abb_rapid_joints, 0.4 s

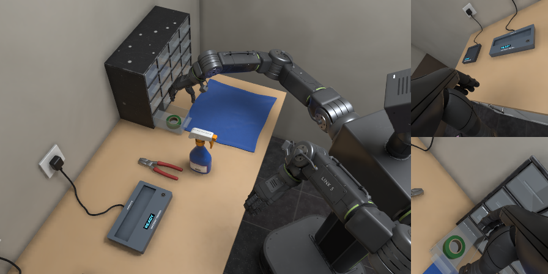R joints -7 83 27 99 63 -80 37, 461 -560 1077, 1 0 -100, 84 -54 1, 63, tips 12 1 105, 18 77 105, 3 77 106, -11 77 102, -23 79 90. L joints 128 10 -100 115 87 -81 105, 406 -64 1126, 0 0 -100, -100 0 0, 81, tips 13 10 103, 18 -89 104, 3 -89 105, -11 -90 102, -24 -88 86. Torso joints 722. Camera 727 265 1977, -24 -56 -79, -92 39 1
T_ROB_R: MoveAbsJ [-7.3,83.4,26.6,98.7,63.5,-79.9,37.0], vmax, fine, tool0;
T_ROB_R: g_MoveTo 63.0;
T_ROB_R: Set_thumb [12.0,1.3,104.5];
T_ROB_R: Set_index [17.8,76.8,105.5];
T_ROB_R: Set_middle [3.4,77.1,105.6];
T_ROB_R: Set_ring [-11.0,77.4,102.5];
T_ROB_R: Set_little [-23.3,78.5,90.4];
T_ROB_L: MoveAbsJ [128.3,10.0,-99.8,114.6,87.2,-80.8,104.8], vmax, fine, tool0;
T_ROB_L: g_MoveTo 80.6;
T_ROB_L: Set_thumb [12.6,10.3,103.3];
T_ROB_L: Set_index [17.8,-89.0,104.3];
T_ROB_L: Set_middle [3.3,-89.5,105.3];
T_ROB_L: Set_ring [-10.6,-90.1,102.1];
T_ROB_L: Set_little [-23.6,-87.8,85.8];
Set_torso [722.1];

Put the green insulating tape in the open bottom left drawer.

T_ROB_R: MoveAbsJ [-7.7,83.8,27.8,99.1,64.1,-81.0,37.1], vmax, fine, tool0;
T_ROB_R: Set_middle [3.5,77.0,105.6];
T_ROB_R: Set_ring [-11.0,77.1,102.5];
T_ROB_R: Set_little [-23.2,78.5,90.5];
T_ROB_L: MoveAbsJ [128.3,9.9,-99.8,114.7,87.2,-80.8,104.9], vmax, fine, tool0;
